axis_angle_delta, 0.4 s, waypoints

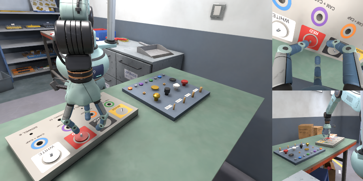R 552 -212 68, 1 0 -100, -16 99 -1, 53, tips 0 -35 147, 30 17 147, -30 17 147. Base. Camera 922 -316 383, -70 53 -47, 59 81 4

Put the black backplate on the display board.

position: -3.9 14.2 1.6; rotation: 0.22 0.97 0.03 0.2; gripper: 5.5; thumb: 0.0 0.0 0.0; index: 0.1 0.1 0.0; middle: -0.1 0.1 0.0
